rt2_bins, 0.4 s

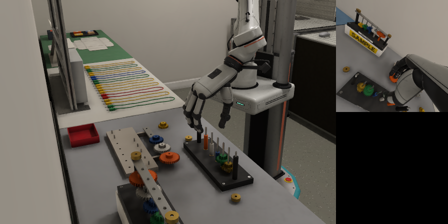R 639 360 958, 3 -2 -100, 95 -31 3, 60, tips 21 26 177, 30 107 178, 5 108 178, -17 108 173, -39 112 155. Base. Camera 1369 1073 1452, -56 -72 -40, -78 63 -3

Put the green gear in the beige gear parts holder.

0 120 163 88 128 128 128 145 128 127 128 128 128 128 128 128 128 128 128 128 128 128 128 128 128 128
